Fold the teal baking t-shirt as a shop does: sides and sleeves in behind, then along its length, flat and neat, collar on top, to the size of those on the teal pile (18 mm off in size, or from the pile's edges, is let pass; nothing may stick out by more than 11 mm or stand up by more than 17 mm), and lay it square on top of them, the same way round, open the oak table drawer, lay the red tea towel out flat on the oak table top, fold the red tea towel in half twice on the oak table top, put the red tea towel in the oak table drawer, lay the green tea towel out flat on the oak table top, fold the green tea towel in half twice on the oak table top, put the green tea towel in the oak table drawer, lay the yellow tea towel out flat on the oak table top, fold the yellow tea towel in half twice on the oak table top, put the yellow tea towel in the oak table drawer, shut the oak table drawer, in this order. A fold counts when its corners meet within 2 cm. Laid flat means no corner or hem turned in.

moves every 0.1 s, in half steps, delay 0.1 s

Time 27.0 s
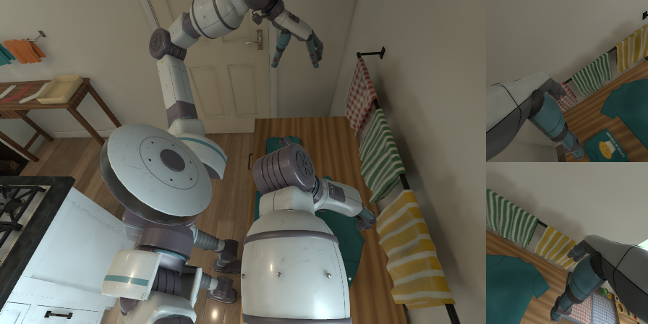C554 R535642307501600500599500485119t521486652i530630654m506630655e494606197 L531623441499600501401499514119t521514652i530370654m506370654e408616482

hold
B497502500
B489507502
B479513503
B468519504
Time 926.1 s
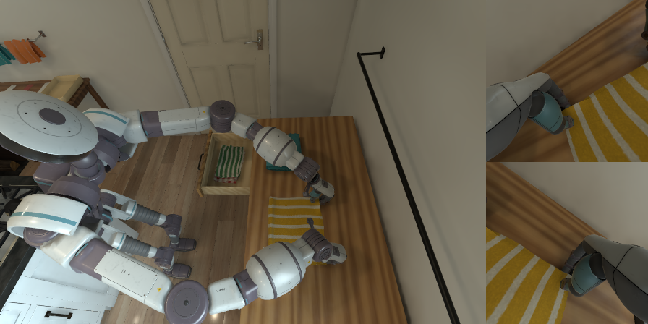C554 R554769312482598502598518491014t521541653i530575655m506575654e436687263 L557772379482598502402482509014t521459653i530425655m506425655e453685450

R503502499500500488500t500499500i500501500m500501500 L502502501499500487500t500501500i500499500m500499500
R503500499499500490500t500496500i500504500m500504500 L502502501499500487500t500505501i500496500m500496500
R502502501499500490500t500499500i500501500m500501500 L504500500498500489500t500502500i500499500m500499500
R504502500499500487500t500496500i500504500m500504500 L506500499499500490500t500504500i500496500m500496500
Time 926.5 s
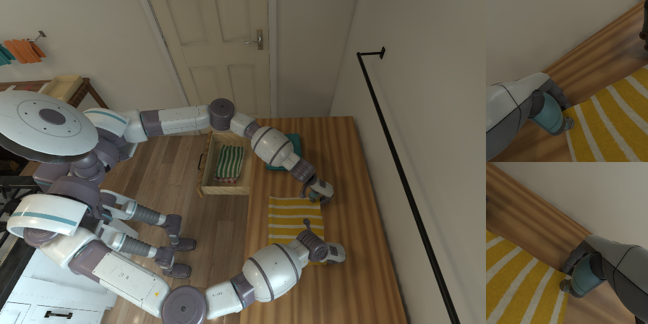C554 R555769312489599501599511491018t521538653i530577655m506577654e434688261 L557772379490599501401490509018t521461653i530423655m506422655e452685453

R506502499499500487500t500499500i500501500m500501500 L504502498499500490500t500501500i500499500m501500500
R506500499499500490500t500496500i500504500m500504500 L504502500499500490500t500504500i500496500m500497500
R503502502500500493500t500499500i500501500m500501500 L504502500498500492500t500501500i500499500m500499500e497496508
R503502502499500494500t500496500i500504500m500504500 L504500500500500493500t500504500i500496500m500496500
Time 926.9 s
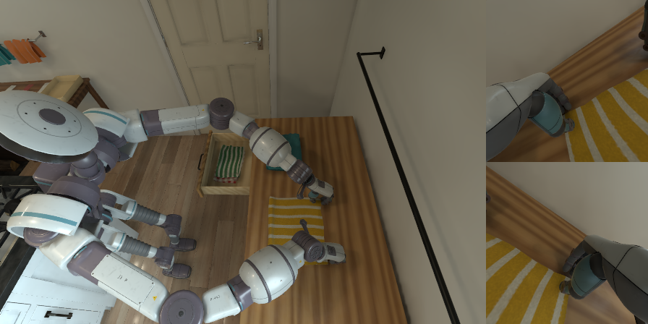C554 R556769311498600500600502491026t521535653i530581655m506581654e433689258 L559773379498600500400498509026t521465653i530419655m506419655e451685455

R503502499500500496500t500494500i500507500m500507500 L504500500500500496500t500506500i500494500m500493500
Rt500493500i500507500m500507500 Lt500507500i500493500m500493500
Lm500495500
hold
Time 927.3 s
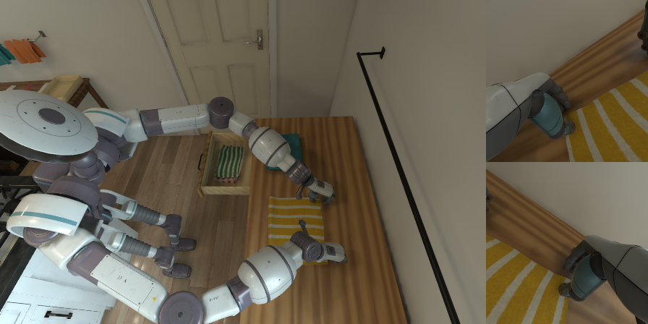C554 R557770312501600500600499491037t521529653i530587655m506587654e432689257 L560773379501600500400501509037t521470653i530413655m506413655e451685456

hold
R495482504t501503500i500498500m500498500 L498492499500504500500t501499500i500501500m500501500
R490466508499500502500t501504500m500499500e500474488 L498484499500510500500t501497500i500503500m500502500
R480462516t501509498i500495499m500497499e500474488 L497474501498516499500t501498500i500502500m500501500
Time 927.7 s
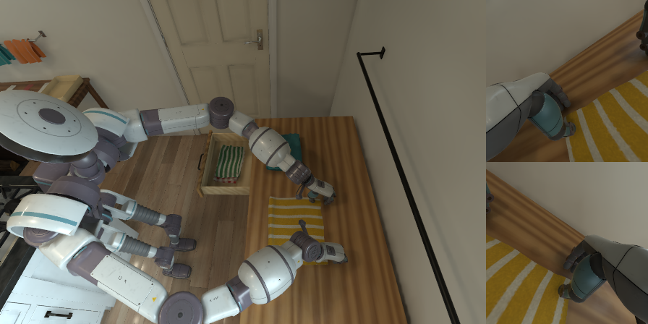C554 R556769312501600500600499491040t521528653i530588655m506588655e432689257 L559772379500600500400500510041t521472653i530411655m506411655e451685456

R469472525500500504500t500503500i500497500m500497500e496482488 L496472500500520500500t500494499i500504499m500501499
R458480532t500503500i500495500m500495500 L497478498500520500500t500499500i500503500m500502500
R450488537501500506500 L495494497499522502500t500496500i500505500m500505500
R444492540500500507500t500503500i500495500m500495500 L494502498499522502500i500504500
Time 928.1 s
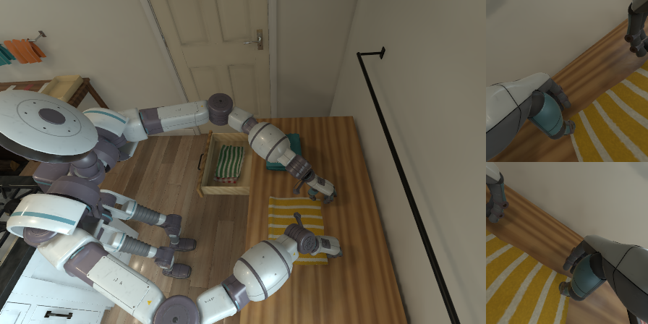C554 R548762318499600500600501491029t522534653i530583655m506584654e431684253 L559767378501600500403501525033t522468653i530416655m506414654e450683460

R439492544i500495500m500495500e494490487 L495500497500520500500t500496500i500505500m500505500
R434494548501500506500t500503500i500495500m500495500e494490487 L492500497500520500500t500496500i500504500m500505500
R431494548500500507500t500503500i500495500m500495500e495494490 L492498497498522499500i500504500m500505500
R430494546500500507500t500503500m500496500e495498492 L494500498498522499500t500496500i500503500m500505500
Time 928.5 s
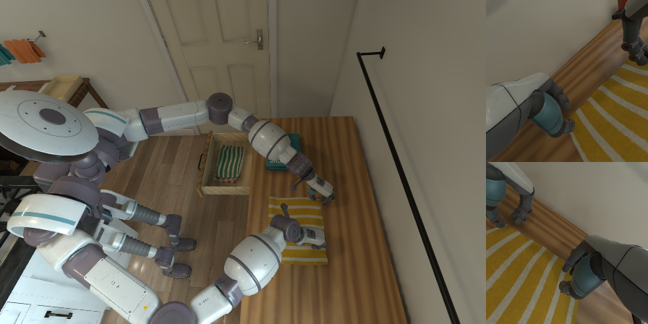C554 R535760328496600501599504491020t522537653i530577655m506578654e429683250 L557767378501600500408501540022t522464653i530422655m506420655e449683462

R430496546t500503500i500496500m500495500e495498492 L495500497499520502500t500499500m500501500
R432498542501500506500t499503500m500497500e496498495 L494500498499520502500t500493498i500506498m500502499
R435502539500498507500t499504500i500497500m500497500e496502495 L492502497500522500500t499499500i500503500m500503500
R437504535500498507500e498502499 L492502497498522499500t499497500i500503500m500505500
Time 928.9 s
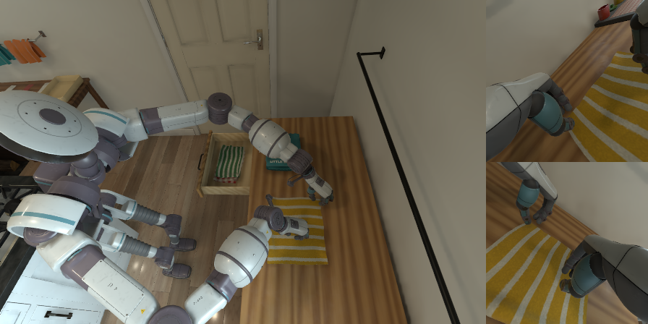C554 R521760336493600501599507491012t522540653i530573655m506573654e428683248 L556767377501600500415501553016t522461653i530425654m506423654e449684462

R435508534500500507500t500504500i500498500m500497500e498506499 L491504496500520500500i500502501
R436510533t500504500i500498500e498506499 L492502497500520500500t500497500i500503500m500504500
R434514532500500504500t501502499i500497499e498510499 L491504496500522500500t500497500i500504500m500504500
R441514529501500506500t500500501i500498500m500499500e499510502 L491502496500520500500t500497500i500505500m500505500
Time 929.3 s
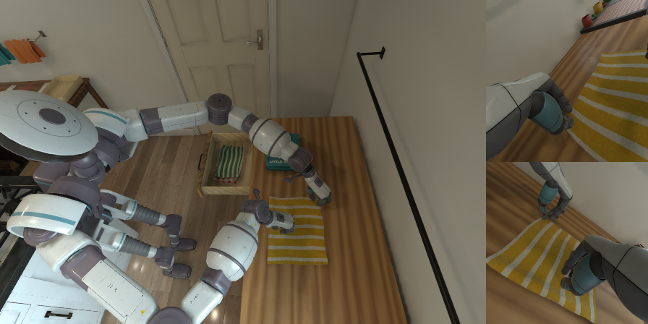C554 R507761344490599501599510491005t521544653i530570655m506570654e427684247 L554768377501600500424501566009t521458653i530429655m506428654e448686462

R449514524t500502500i500496500m500496500e499508502 L492502497497516501500t500497500i500505500m500505500
R460510517500500504500t500503500i500496500m500495500 L495502497499512502500t500497500i500505500m500505500
R472508510t500505500i500496500 L496504500500508500500t500497501i500503500m500503500
R487504506t500504500 L498500499500504500500t500497501
